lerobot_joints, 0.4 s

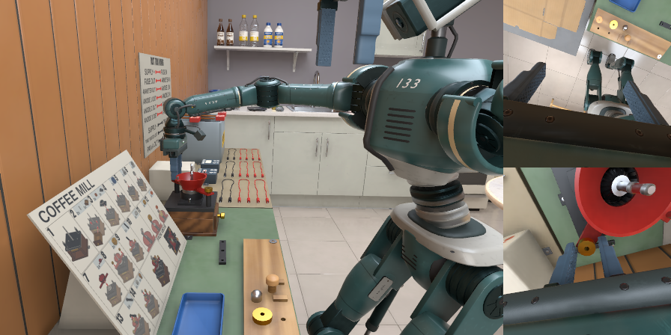R joints 91 41 -104 53 -82 80 -156, 591 -378 908, 0 0 -100, 22 97 0, 31. L joints 145 53 -104 101 -51 113 -128, 350 261 1249, 0 0 -100, 0 -100 0, 110. Torso joints 390. Base. Camera 533 688 1224, -16 -95 -26, -99 16 3
{"right_j1.pos": 90.9, "right_j2.pos": 41.1, "right_j3.pos": -103.5, "right_j4.pos": 53.4, "right_j5.pos": -81.6, "right_j6.pos": 80.0, "right_j7.pos": -155.6, "right_grip.pos": 29, "left_j1.pos": 144.9, "left_j2.pos": 53.0, "left_j3.pos": -104.2, "left_j4.pos": 100.9, "left_j5.pos": -51.2, "left_j6.pos": 113.0, "left_j7.pos": -128.1, "left_grip.pos": 100, "t1.pos": 390.5, "forward.pos": 0.0, "left.pos": 0.0, "turn_left.pos": 0.0}

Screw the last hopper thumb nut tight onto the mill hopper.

{"right_j1.pos": 91.0, "right_j2.pos": 40.7, "right_j3.pos": -103.7, "right_j4.pos": 53.1, "right_j5.pos": -81.8, "right_j6.pos": 80.3, "right_j7.pos": -155.6, "right_grip.pos": 2, "left_j1.pos": 144.9, "left_j2.pos": 53.0, "left_j3.pos": -104.2, "left_j4.pos": 100.9, "left_j5.pos": -51.2, "left_j6.pos": 113.0, "left_j7.pos": -128.1, "left_grip.pos": 100, "t1.pos": 390.5, "forward.pos": 0.0, "left.pos": 0.0, "turn_left.pos": 0.0}
